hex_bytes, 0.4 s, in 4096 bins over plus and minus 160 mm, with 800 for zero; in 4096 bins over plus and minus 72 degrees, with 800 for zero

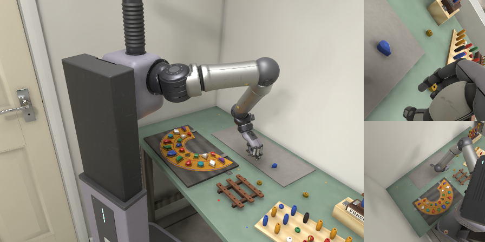R 310 702 962, -1 100 0, 58 1 -82, 16, tips 13 19 104, 13 60 106, 6 36 63, -8 33 55. Base. Camera 1527, 1 49 87, 100 -1 0

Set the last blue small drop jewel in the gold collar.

AC79EF8A77FA7FC7BDCBA800800800800800800800800800800800800800800800
